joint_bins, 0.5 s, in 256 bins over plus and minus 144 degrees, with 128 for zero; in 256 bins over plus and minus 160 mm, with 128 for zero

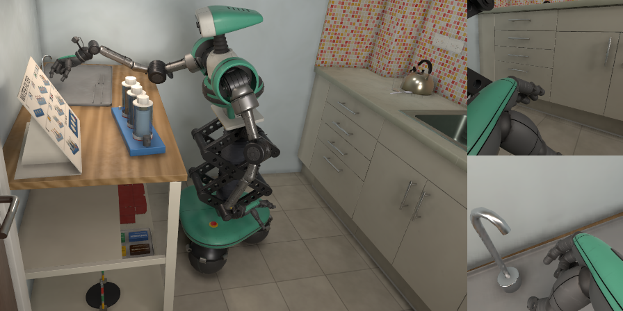R joints 71 23 -19 65 25 -64 63, 800 -274 906, 43 48 -76, 74 -67 0, 34, tips 15 13 125, 15 81 126, 6 44 74, -10 40 66, -21 39 60. L joints -8 32 -35 58 55 -102 -127, -112 350 450, -77 31 -55, 60 64 -48, 96, tips 15 12 123, 21 -106 124, 4 -106 125, -13 -107 122, -28 -104 102. Torso joints 149. Base. Camera 611 1662 1532, -32 -82 -47, -95 30 12

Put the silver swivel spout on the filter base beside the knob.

134 120 124 116 118 132 136 91 128 128 128 128 128 128 128 128 128 128 128 128 128 128 128 128 128 128 128 128 128 128 255 128 128 128 128 128 128 128 128 128 128 128 128 128 128 128 128 128 128 128
